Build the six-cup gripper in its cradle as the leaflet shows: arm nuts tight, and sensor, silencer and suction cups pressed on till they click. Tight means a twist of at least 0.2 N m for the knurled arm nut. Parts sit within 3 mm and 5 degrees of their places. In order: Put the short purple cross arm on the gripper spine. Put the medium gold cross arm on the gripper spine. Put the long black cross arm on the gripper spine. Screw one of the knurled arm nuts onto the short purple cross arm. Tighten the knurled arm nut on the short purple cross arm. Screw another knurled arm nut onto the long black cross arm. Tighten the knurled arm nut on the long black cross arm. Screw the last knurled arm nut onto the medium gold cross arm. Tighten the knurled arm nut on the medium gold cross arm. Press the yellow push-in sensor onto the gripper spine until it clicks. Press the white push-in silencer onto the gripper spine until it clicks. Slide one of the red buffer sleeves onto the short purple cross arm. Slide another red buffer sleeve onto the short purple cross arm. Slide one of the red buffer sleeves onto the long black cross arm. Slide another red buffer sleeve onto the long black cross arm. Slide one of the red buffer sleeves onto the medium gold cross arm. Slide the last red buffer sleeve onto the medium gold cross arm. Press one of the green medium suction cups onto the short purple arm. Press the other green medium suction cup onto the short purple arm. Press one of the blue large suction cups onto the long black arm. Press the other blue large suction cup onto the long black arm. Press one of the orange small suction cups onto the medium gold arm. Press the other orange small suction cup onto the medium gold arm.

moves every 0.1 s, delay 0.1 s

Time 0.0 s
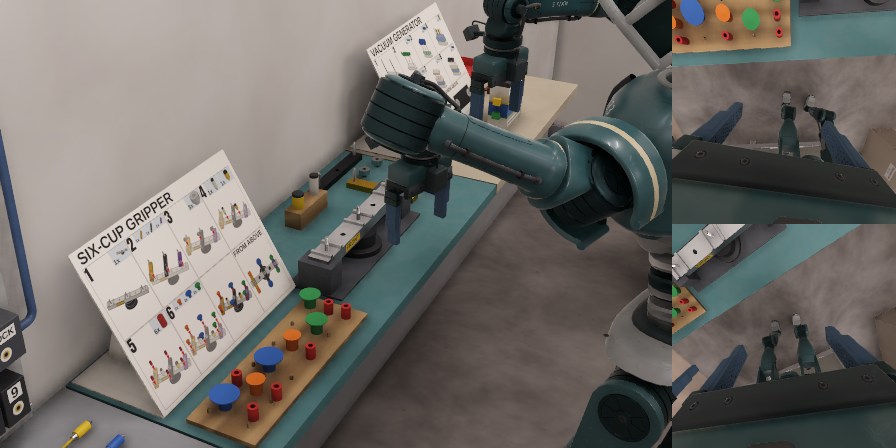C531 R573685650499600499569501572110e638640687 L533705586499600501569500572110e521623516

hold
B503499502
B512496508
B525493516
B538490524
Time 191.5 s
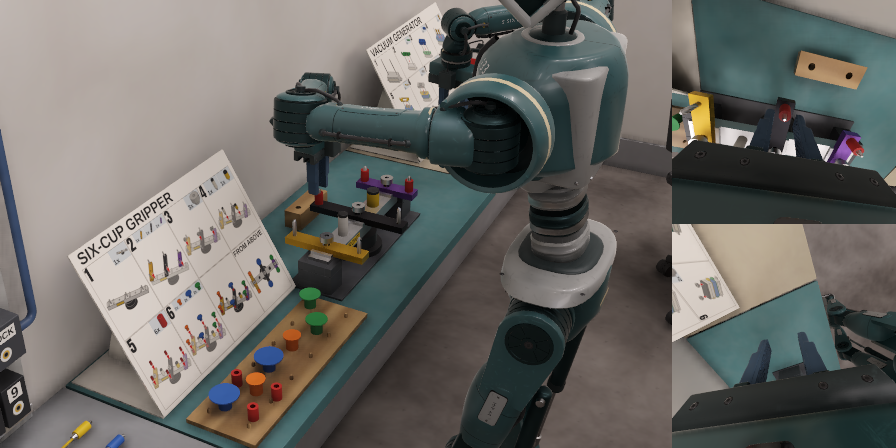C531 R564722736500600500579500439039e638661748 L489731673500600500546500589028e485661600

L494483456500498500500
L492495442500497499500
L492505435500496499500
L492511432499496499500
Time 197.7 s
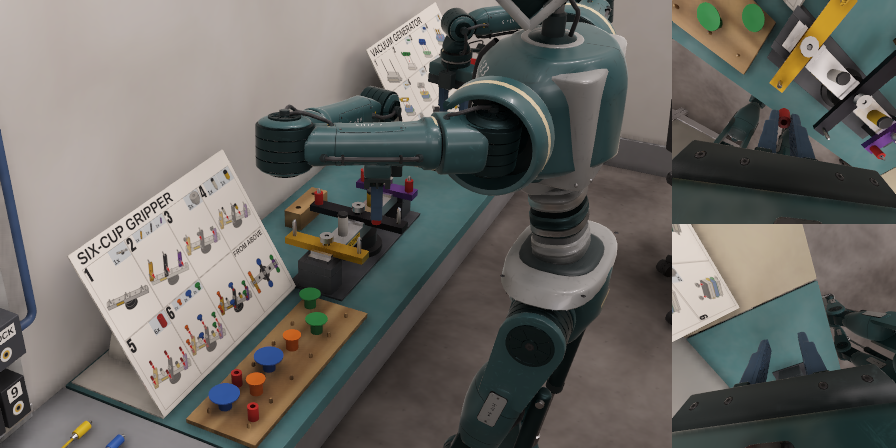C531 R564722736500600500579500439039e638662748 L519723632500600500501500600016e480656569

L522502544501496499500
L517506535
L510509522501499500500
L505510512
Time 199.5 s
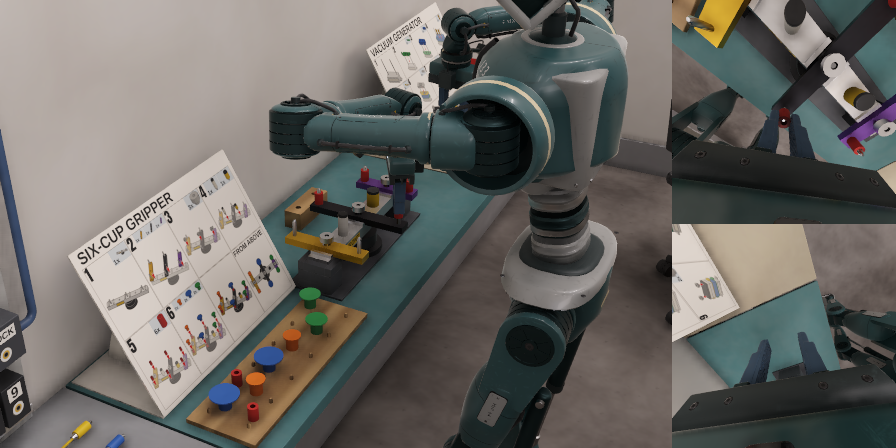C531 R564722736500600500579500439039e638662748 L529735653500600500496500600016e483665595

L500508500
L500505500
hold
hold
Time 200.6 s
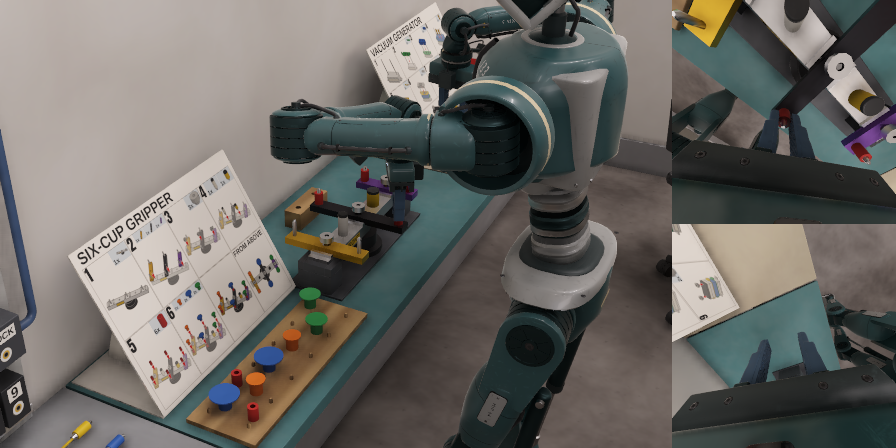C531 R564722736500600500579500439039e638662748 L529738653500600500496500600016e484667595

hold
hold
hold
L500492500
L499483499
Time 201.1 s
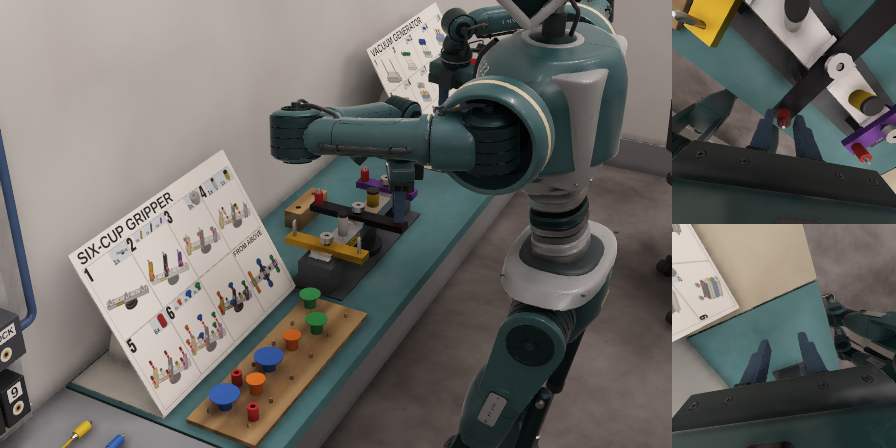C531 R564722736500600500579500439039e638662748 L529738653500600500496500600028e484667595

L497476495
L493474487
L484480471
L476489455
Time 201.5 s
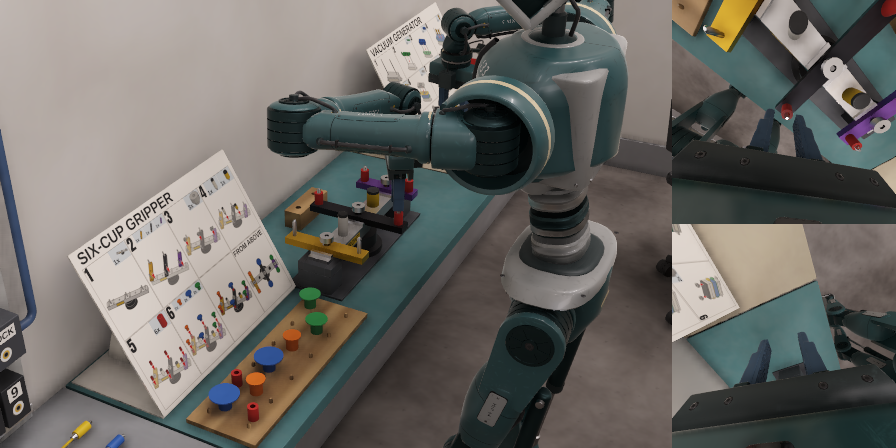C531 R564722736500600500579500439039e638662748 L528729650500600500496500600028e482662592

L470499443
L468505438
L467507437
L467508437e522499417
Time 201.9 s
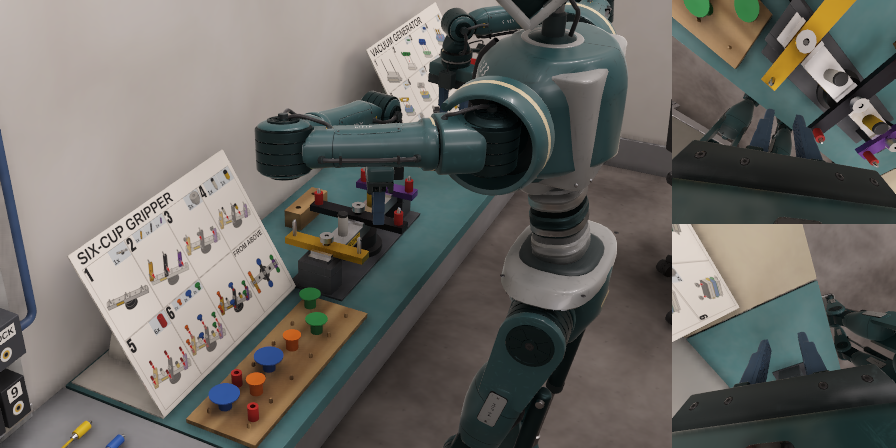C531 R564722736500600500579500439039e638662748 L518727632500600501496499600028e481660564

L467509437e532499419
L467509437e542500424
L466509436
L466509436
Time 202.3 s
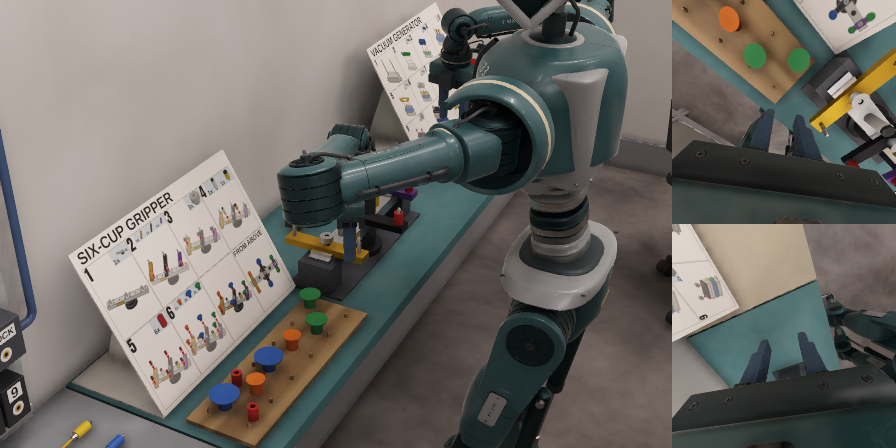C531 R564722736500600500579500439039e638662748 L503730602500600501496499600028e494660529

L466509436
L466509436
L466509436
L465509437
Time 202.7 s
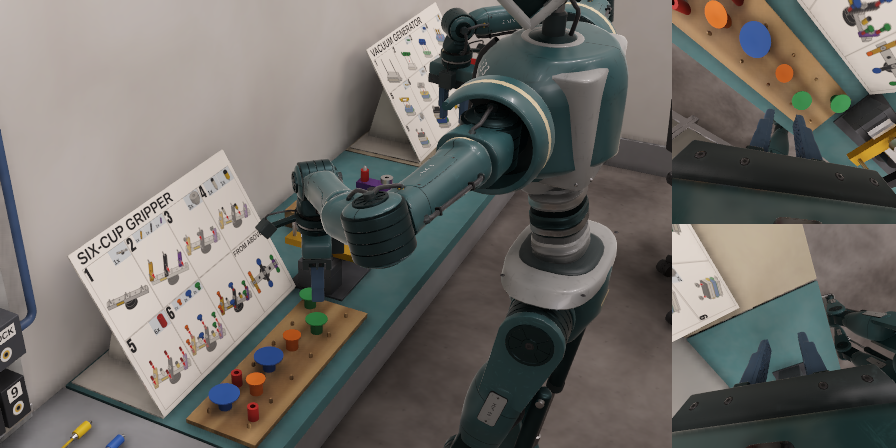C531 R564722736500600500579500439039e638662748 L491733579500600501496499600028e516661508

L465509437e528502487
L467510438e520503492
L470513443499500500500e512502496
L473516450e503501499
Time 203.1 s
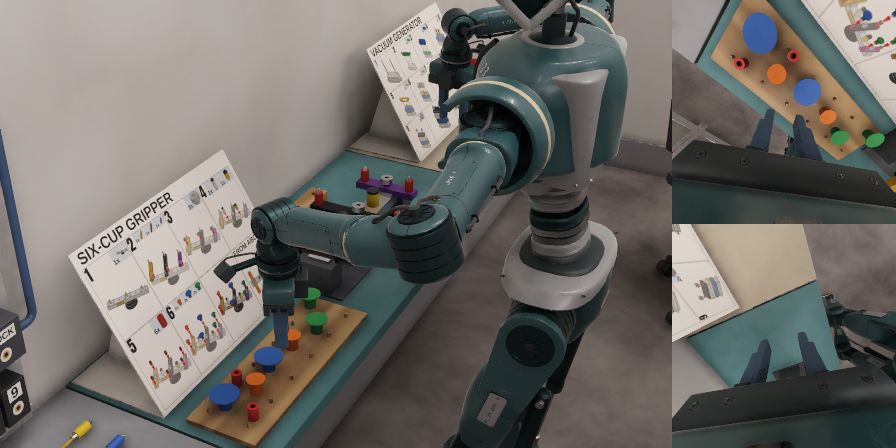C531 R564723736500600500579500439039e638662748 L475738549500600501496499600028e529662501

L479520461
L486523473
L492520486
L496515494
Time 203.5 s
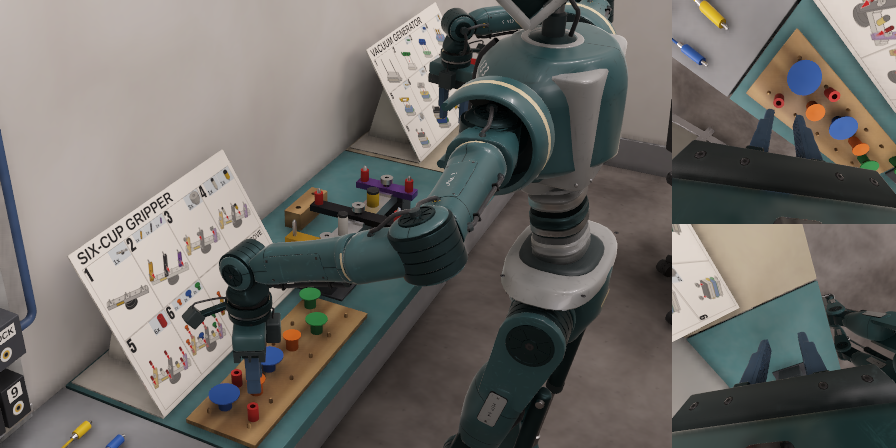C531 R564722736500600500579500439039e638662748 L467746532500600500496500600028e528662502

L499508498
hold
hold
L500500500
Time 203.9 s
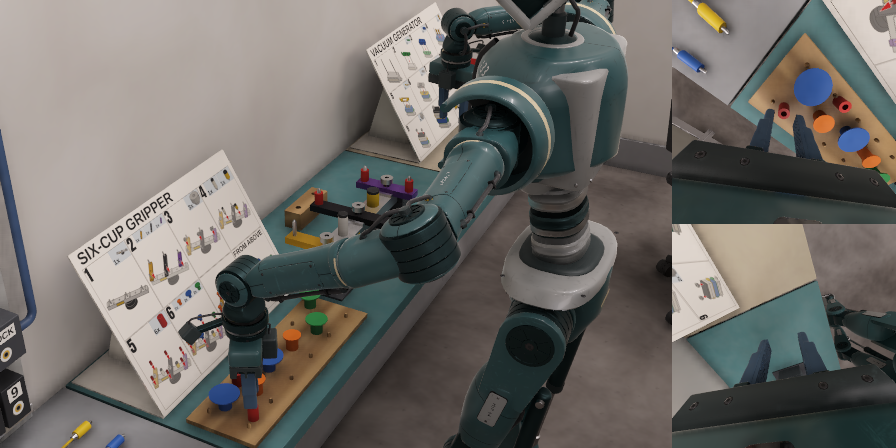C531 R564722736500600500579500439039e638662748 L466750531500600500496500600028e527662502

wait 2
L501504500
L501509500
L501512500500499500500
L500513500
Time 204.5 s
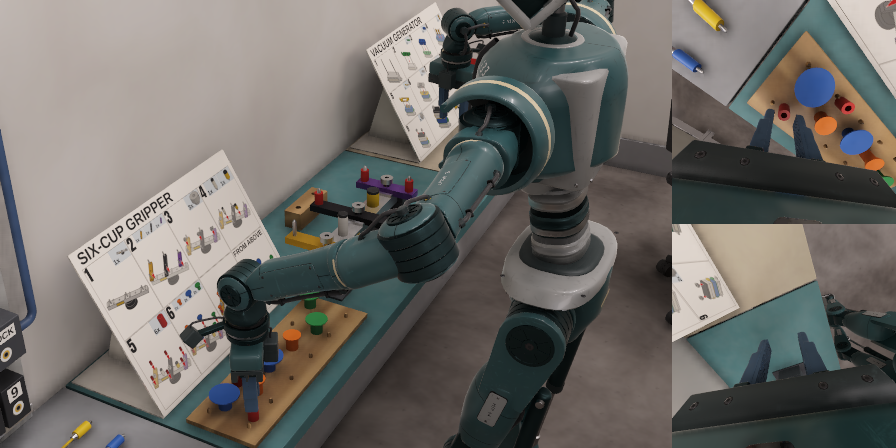C531 R564722736500600500579500439039e638662748 L466752531500600500496500600028e526662503

L500511501
L500508501
hold
hold
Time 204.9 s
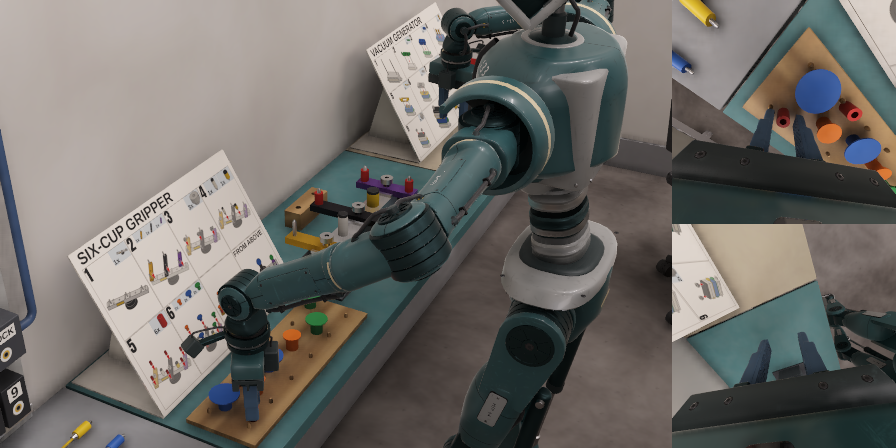C531 R564722736500600500579500439039e638662748 L466756531500600500495500600028e524662504

hold
L500500500500500500472
hold
hold
hold
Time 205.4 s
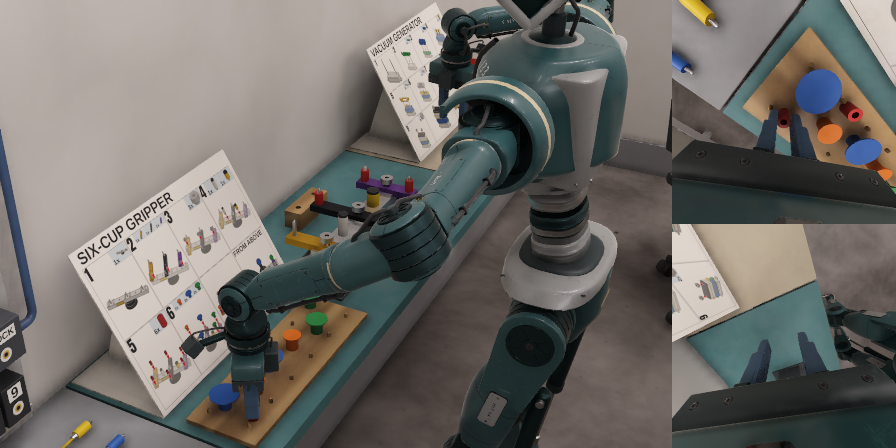C531 R564722736500600500579500439039e638662748 L466756531500600500495500600017e524662504

hold
hold
L500491500
L500481501
L501473510500502500500
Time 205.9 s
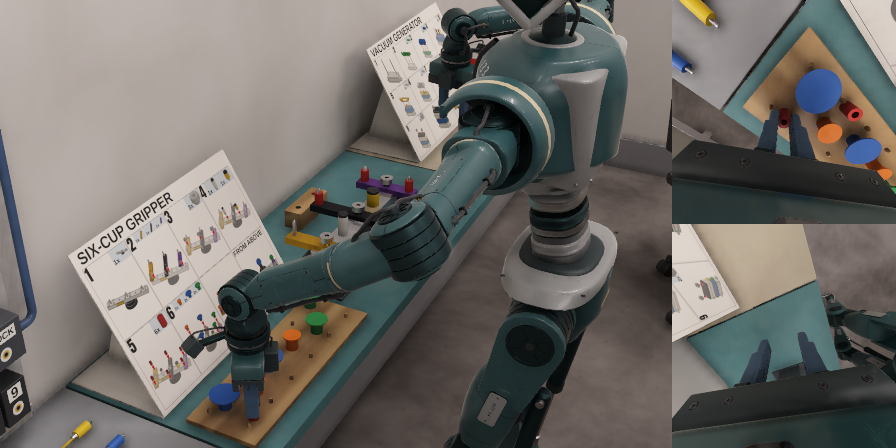C531 R564722736500600500579500439039e638662748 L466756531500600500495500600016e524662504

L503470523500503500500
L504471541500505500500
L506476556500506500500
L507481565500508500500
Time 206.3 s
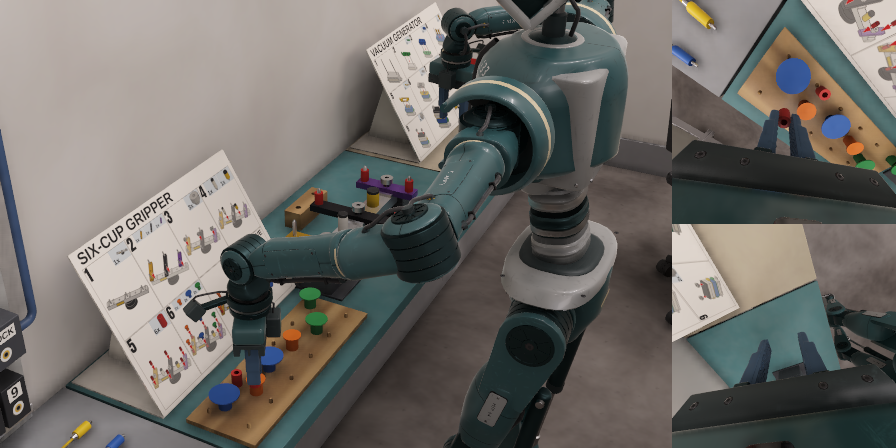C531 R564722736500600500579500439039e638662748 L467743540500600500499500600016e526661503

L508484568500508500500
L508485569500509499500
Re500501500 L508486569501509499500e459494531
L508486568501510500500
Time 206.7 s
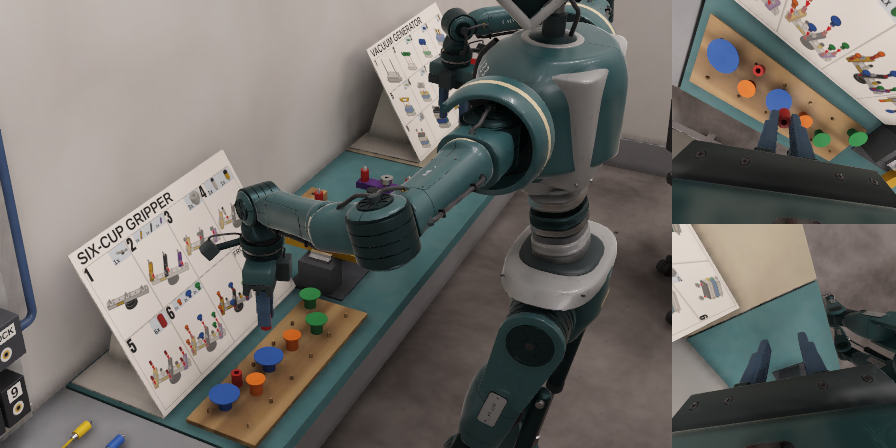C531 R564722736500600500579500439039e638662748 L470736568500600499511501599016e513661510

L507485568501510501500
L508486569500510500500
L508486569500510499500
L508486568500510500500e467491558
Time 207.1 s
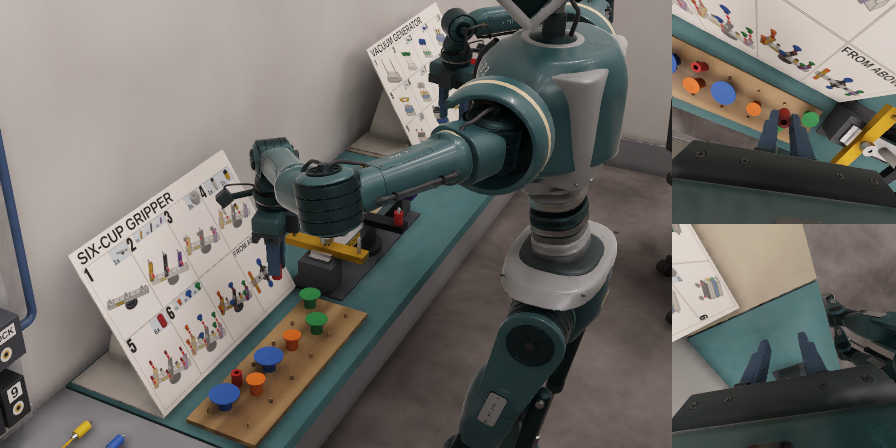C531 R564722736500600500579500439039e638662748 L473730597500600500525500597016e495658527

L508486567501509500500e473492560
L507489563501508500500e480492555
L507493556501508500500
L505498546501507500500
